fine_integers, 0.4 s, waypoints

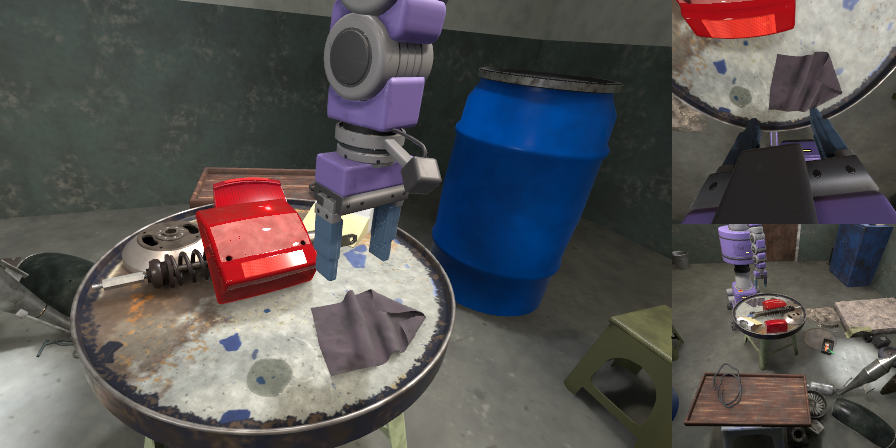R 517 67 641, 0 1 -100, 14 -99 -1, 71. Base. Camera 214 280 870, 76 -46 -46, -48 -87 8
51688,6743,64094,-31275,-2185,8,7100,0,0,0

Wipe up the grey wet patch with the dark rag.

53558,2351,54928,-31270,-2597,-104,7100,3,-2,-3
